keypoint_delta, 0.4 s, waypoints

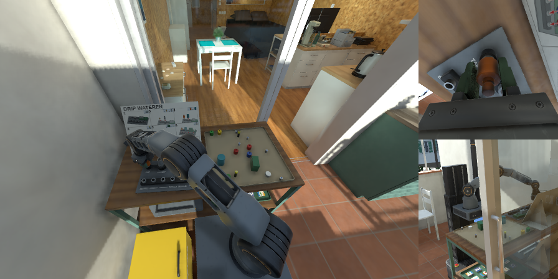R -339 631 424, -13 99 3, 28 0 96, 33. Base. Head -7 47. Camera 693, 0 73 68, 100 0 0

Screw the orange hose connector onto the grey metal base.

R487500504528503525509502462 B500500500
